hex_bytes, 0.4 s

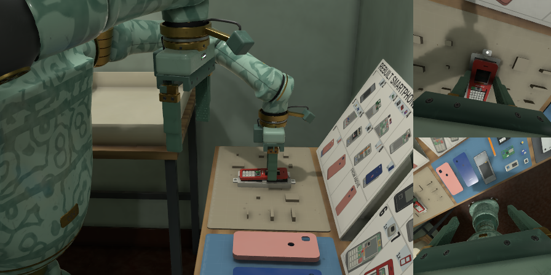R -31 267 669, 0 100 0, -32 0 -95, 110. L 145 541 1067, 0 100 0, -8 0 -100, 50. Base. Camera 575, -1 39 92, 100 2 0

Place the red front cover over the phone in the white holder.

8008008008008008000008177FF86083A7718128EC800800800
